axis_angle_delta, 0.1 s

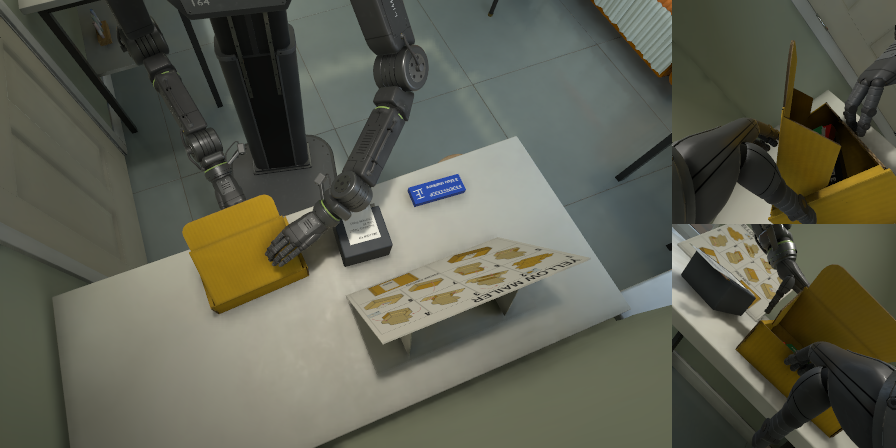R 393 -73 796, 40 15 -91, 85 31 42, 81, tips 12 -10 103, 18 89 104, 3 89 105, -11 89 102, -24 88 86. L 513 25 864, 15 -40 -90, -43 80 -43, 81, tips 13 11 103, 18 -90 104, 3 -90 105, -11 -90 102, -24 -88 86. Base. Camera 837 85 1740, -38 6 -92, 15 99 0

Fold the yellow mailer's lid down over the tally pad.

right position: 0.0 0.0 0.0; rotation: -0.24 0.46 0.86 0.1; thumb: 0.0 0.0 0.0; index: 0.0 0.0 0.0; middle: 0.1 0.3 0.0; ring: 0.0 0.4 -0.1; little: 0.0 0.0 0.1
left position: 0.0 0.0 -0.1; rotation: 0.53 0.10 -0.84 0.5; thumb: 0.0 0.0 0.0; index: 0.2 0.2 0.1; middle: 0.0 0.0 0.0; little: 0.0 0.0 0.0
base: 0.0 0.0 0.0
